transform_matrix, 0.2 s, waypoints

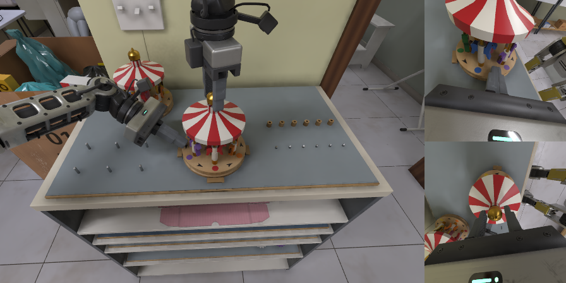R 459 -14 183, 0 0 -100, -94 -33 0, 39. L 460 64 52, -28 -83 -49, -95 32 0, 0. Base. Head -2 48. Camera 118 -2 431, 67 -2 -74, -3 -100 0
right matrix: 0.333 -0.943 -0.001 0.459 -0.943 -0.333 -0.001 -0.014 0.001 0.001 -1.000 0.183; gripper: 0.039
left matrix: -0.159 -0.947 -0.280 0.460 -0.463 0.322 -0.826 0.064 0.872 -0.002 -0.490 0.052; gripper: 0.000
base: 0.000 0.000 0.000
head: -0.027 0.838

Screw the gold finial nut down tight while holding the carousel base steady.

right matrix: 0.735 -0.678 0.001 0.459 -0.678 -0.735 -0.001 -0.015 0.002 0.000 -1.000 0.183
left matrix: -0.158 -0.947 -0.281 0.460 -0.473 0.322 -0.820 0.065 0.867 0.004 -0.499 0.047
head: -0.029 0.838
